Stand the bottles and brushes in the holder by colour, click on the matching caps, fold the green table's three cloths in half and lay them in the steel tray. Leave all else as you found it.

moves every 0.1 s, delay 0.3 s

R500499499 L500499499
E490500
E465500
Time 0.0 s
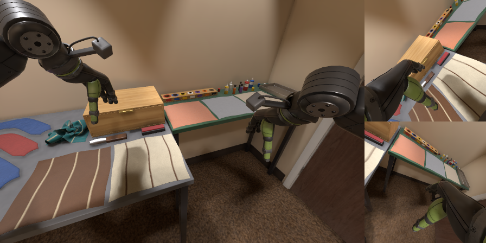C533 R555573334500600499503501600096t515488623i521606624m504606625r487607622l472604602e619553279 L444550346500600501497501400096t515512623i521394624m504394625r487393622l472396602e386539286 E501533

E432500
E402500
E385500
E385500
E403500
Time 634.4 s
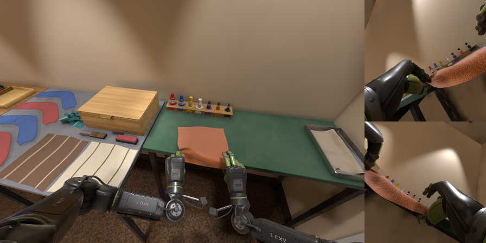C542 R546642341496531595499405531058t515510624i524583625m506583625r490540566l478539560e603612252 L498640348503547588499588453000t516462626i524449626m507450627r490457556l478458550e424613295 E510542

R498492495
R499492496
R499491497
R499491498
R499493498
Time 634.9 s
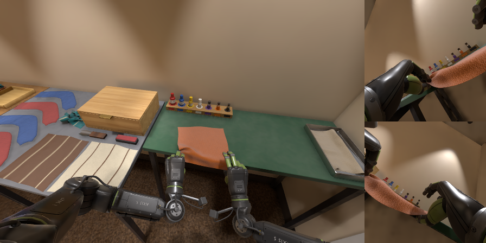C542 R546639338496531595499405531058t515510624i524583625m506583625r490540566l478539560e605611250 L498640348503547588499588453000t516462626i524449626m507450627r490457556l478458550e424613295 E510542

R500496499
R500498499
hold
hold
R500500498t500506500i500494500m500495500
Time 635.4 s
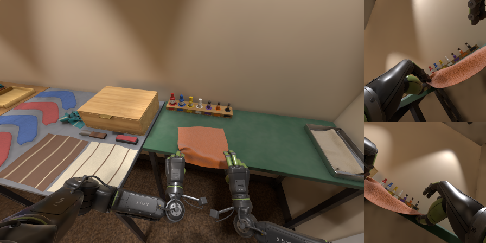C542 R546636338496531595499405531057t515510624i524583625m506583625r490540566l478539560e607610249 L498640348503547588499588453000t516462626i524449626m507450627r490457556l478458550e424613295 E510542

R500501498
R499502498m500495500
R499502498t500504500i500495500m500495500
R500502499t500504500i500496500m500495500
R500501499i500495500m500495500
R499501498t500504500i500496500m500495500
R499501498t500504500i500496500m500495500
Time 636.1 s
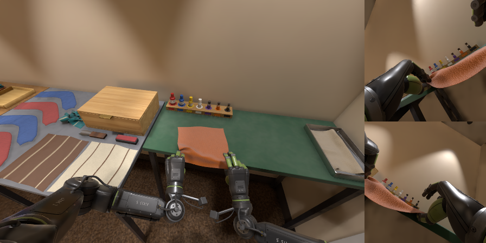C542 R546637337496531595499405531045t515516624i524577625m506577625r490540566l478539560e606611249 L498640348503547588499588453000t516462626i524449626m507450627r490457556l478458550e424613295 E510542

R499501498t500504500i500496500m500495500
R500501498t500504500i500496500m500495500
R500502498t500504500i500496500m500495500
R500502499t500504500i500496500m500495500
R499502499t500504500i500496500m500495500
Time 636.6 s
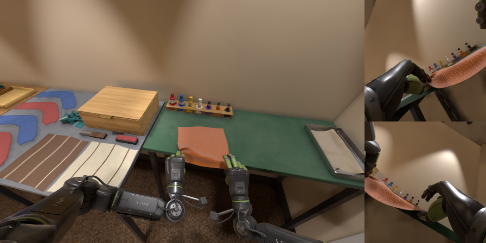C542 R546638337496531595499405531032t515522624i524570625m506569625r490540566l478539560e606611249 L498640348503547588499588453000t516462626i524449626m507450627r490457556l478458550e424613295 E510542

R499501498t500504500i500496500m500495500
R500501498t500504500i500496500m500495500
R500501498t500505500i500496500m500495500
R500502498t499504500i500496500m500495500
R499502498t499505500i500496500m500495500
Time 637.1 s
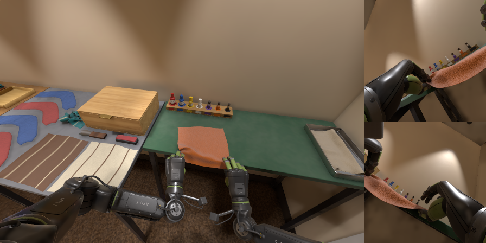C542 R546640336496531595499405531020t515528624i524564625m506561625r490540566l478539560e606612249 L498640348503547588499588453000t516462626i524449626m507450627r490457556l478458550e424613295 E510542

R499501498t500505500i500495500m500495500
R500501499t500505500i500495500m500495500
R500500499t500505500i500495500m500495500
Rt500505500i500495500m500495500
Rt500505500i500495500m500496500
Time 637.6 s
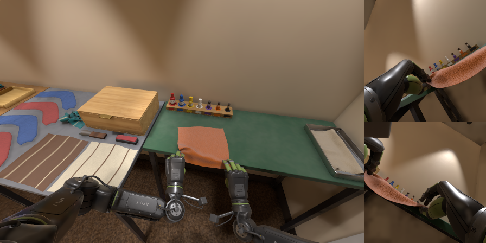C542 R546641336496531595499405531006t515534624i524557625m506554625r490540566l478539560e605612248 L498640348503547588499588453000t516462626i524449626m507450627r490457556l478458550e424613295 E510542

Rt500507499i499494499m500496499
Rt500507499m500497498
Rt500510497m499494497l501500499
Rt501514496i498494498m499492496r500500497l501500497
Rt501517494i498493497m499490495
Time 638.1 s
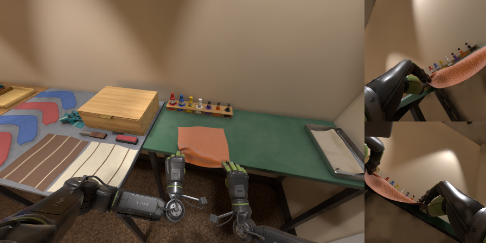C542 R546642336496531595499405531000t515537626i525552626m507550627r490540566l478539560e605612248 L498640348503547588499588453000t516462626i524449626m507450627r490457556l478458550e424613295 E510542

Rr500500497l501500497
Rr500500497l501500497
hold
Rr500500497l500500498
R499496500499501498500r500501497l500500498 L499495500499500499500
R499493501498502497500l500500498 L500491501498501497500
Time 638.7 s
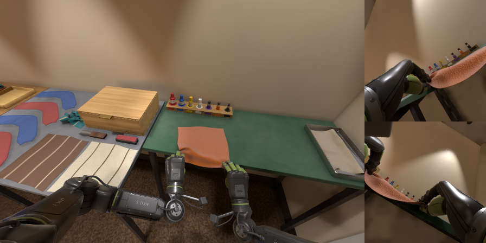C542 R546642336496531595499405531000t516538626i525551626m508551627r490540562l479539556e605612248 L498640348503547588499588453000t516462626i524449626m507450627r490457556l478458550e424613295 E510542

R499490502496503496500r500501497l500501498 L500487502496503496500
R499488502494504494500 L499485502495504495500
R498487502494505493500r500501498e504495504 L499483503495504494500e488488507
R498487503494505494500l500501499 L500483503495504494500
R499486503494505494500r499501499 L500482504494504497500
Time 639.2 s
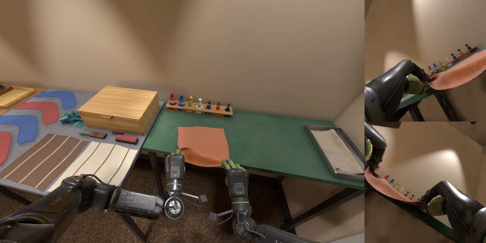C542 R546639336500534594496406534000t516538626i525551626m508551627r490541558l479539553e606612248 L498637349506550586501586450000t516462626i524449626m507450627r490457556l478458550e422612296 E510542

R499486503494505494500r499501499l500501499 L500482504494503500500
R499486503494504495500 L501482505493502501500
R499485504493503497500r500501500l500501500 L501482505492502503500
R500483505492502500500 L501481506493502504500
R501481505491500502500 L501482506493502504500e497484511
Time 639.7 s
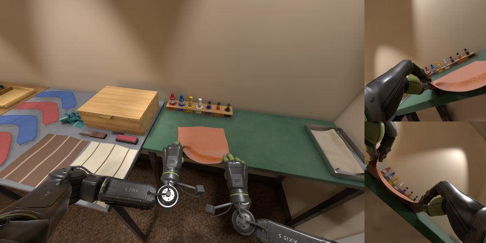C542 R546633338514545588489412546000t516538626i525551626m508551627r490542556l478541551e608609250 L499628351516559580502580440000t516462626i524449626m507450627r490457556l478458550e416605299 E510542

R501481505491500502500 L501482506492502503500
R501481505491500502500 L501481506492502503500
R501481505490500503500 L501482505493502504500
R501481506490500503500 L501481505493502504500
R500481506491500502500e504485514 L500482506492502504500
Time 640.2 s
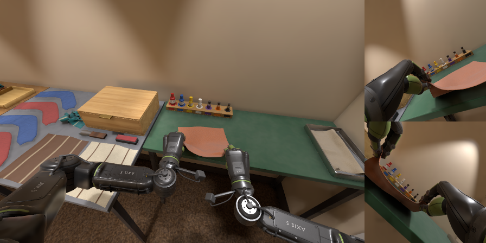C542 R546625341516558580490420560000t516538626i525551626m508551627r490543556l478542551e610606253 L499619354515571569495570429000t516462626i524449626m507450627r490457556l478458550e414598304 E510542

R500481506491500502500e504484515 L500482505492502503500
R500482505490500503500 L500483504493503503500
R501481505490500503500 L499484504494504503500
R500480504491500503500 L499483504494504503500
R499481503491501503500 L499484503493504503500e496481507
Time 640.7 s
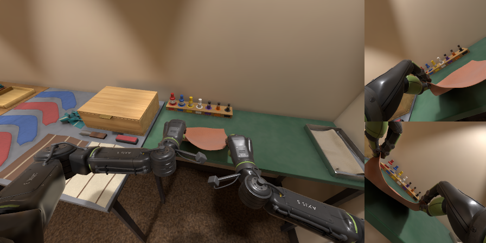C542 R547616344513572568493432573000t516538626i525551626m508551627r490543556l478542551e612599259 L500610357512581557488559420000t516462626i524449626m507450627r490457556l478458550e414590308 E510542

R498481502490501503500 L498484503493504503500
R498481501490501503500 L498485504493504504500
R498481502491501503500 L499484504493505503500
R498482502491501503500 L499484503493505503500
R498481502490501503500e496483516 L498484503493504503500
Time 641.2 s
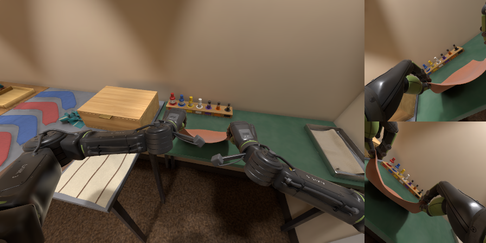C542 R547606346509584553497447585000t516538626i525551626m508551627r490543556l478542551e612591267 L499602359511588546478547414000t516462626i524449626m507451627r490457556l478458550e412581312 E510542

R499481502490501502500 L499484504493504503500
R499481502491501503500 L499484504493504503500
R498482502491501503500 L499485503494504503500
R495481500492501503500 L497483502494505503500
R493479498493502503500 L494482501494506502500
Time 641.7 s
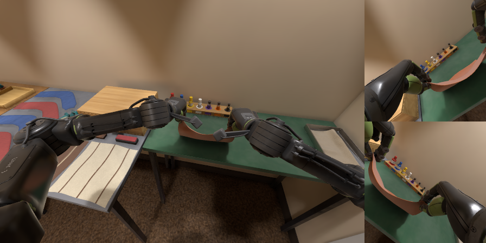C542 R546597347505593536501463593000t516537626i525551626m508551627r490543556l478542551e610583275 L499594361508594532468533411000t516462626i524449626m507451627r490457556l478458550e411572314 E510542

R490479496493503502500 L491481501495507502500
R488479495494504502500 L490481501496507502500
R487479495495504502500 L490480502496507502500
R487478494495504502500e485483516 L491481501495507502500e495485499
R488479494495504502500e487479514 L492481501495507502500
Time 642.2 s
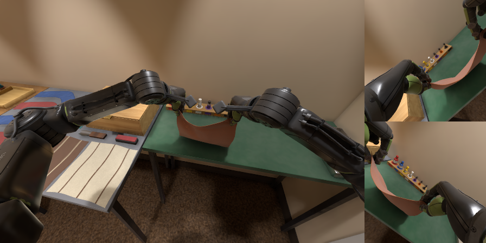C542 R542587347500598522506478597000t516537626i525551626m508551627r490543556l478542551e605576283 L496585362506598521457521412000t516462626i524449626m507451627r490457556l478458550e410565315 E510542

R487481494495504502500e489476512 L491482501495507502500
R484485493496505502500e489474511 L488484500496506502500
R481488491498506501500e489474510 L484487500497506501500
R481490491498505501500e488478509 L484488499498506501500
R484492492498505501500e489480507 L486490499499505501500e497500498
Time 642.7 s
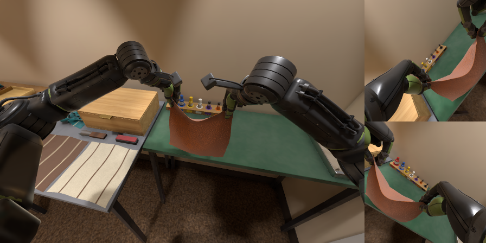C542 R535576344497599512514489598000t516537626i525551626m508551627r490543556l478542551e597566291 L491576362504599511445512417000t516462626i524449626m507451627r490457556l478458550e408558314 E510542

R489494494499504501500e492483504 L490493499499504500500e495498497
R493495496e493488503 L494495500499503500500e495497498
R497497497500501500500e498494501 L497496499
hold
hold
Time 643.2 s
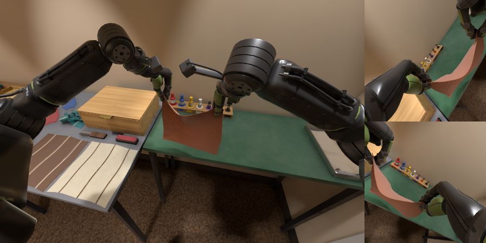C542 R526571340497600509524492597000t516537626i525551626m508551627r490543556l478542551e591553296 L483570363503600507437508423000t516462626i524449626m507451627r490457556l478458550e404556311 E510542

hold
hold
L501499498
R502499498 L502499498
hold
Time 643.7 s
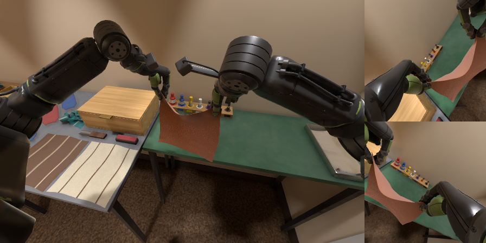C542 R525571340497600509525492597000t516537626i525551626m508551627r490543556l478542551e591552296 L482569363503600507436507424000t516462626i524449626m507451627r490457556l478458550e403556311 E510542

hold
hold
hold
hold
hold
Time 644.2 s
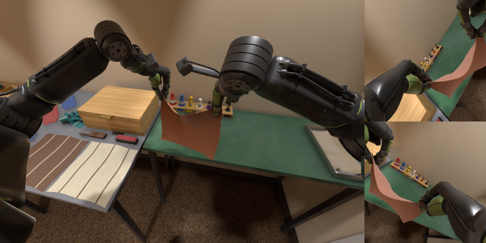C542 R525571340497600509525492597000t516537626i525551626m508551627r490543556l478542551e591552296 L483569362503600507436507424000t516462626i524449626m507451627r490457556l478458550e403556311 E510542

hold
hold
hold
hold
B500500499
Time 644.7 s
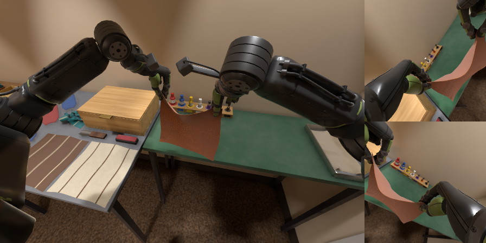C542 R525571340497600509525492597000t516537626i525551626m508551627r490543556l478542551e591552296 L483569362503600507436507424000t516462626i524449626m507451627r490457556l478458550e403556311 E510542

B502500494
B506500486
B510500477
B514500469
B518500460
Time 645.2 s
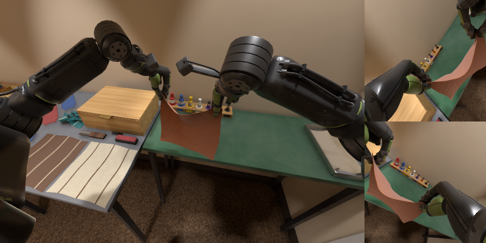C542 R525571340497600509525492597000t516537626i525551626m508551627r490543556l478542551e591552296 L483569363503600507436507424000t516462626i524449626m507451627r490457556l478458550e404556311 E510542

B521500452
B524500445
R501499498 B526500440
B528500434
B530499430
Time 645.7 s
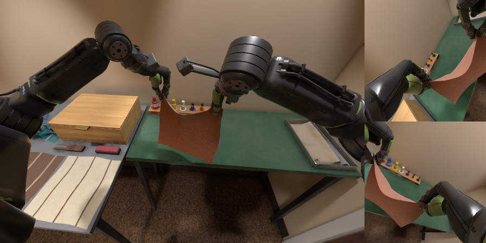C542 R525571340497600509525492597000t516537626i525551626m508550627r490543556l478542551e591552296 L483569363503600507436507424000t516462626i524449626m507451627r490457556l478458550e404556311 E510542

B532499426
B533499423
B534499421
B534499420
B534499421
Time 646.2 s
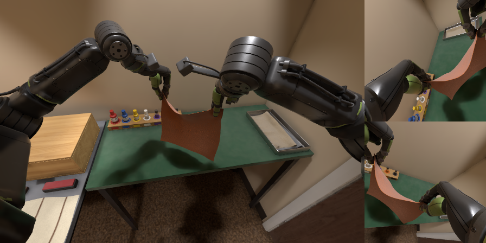C542 R525571340497600509525492597000t515537626i525551626m508550627r490543556l478542551e591552296 L483569363503600507436507424000t516462626i524449626m507451626r490457556l478458550e404556311 E510542

B534499421
B533499423
B531499426
B530499430
B528499435
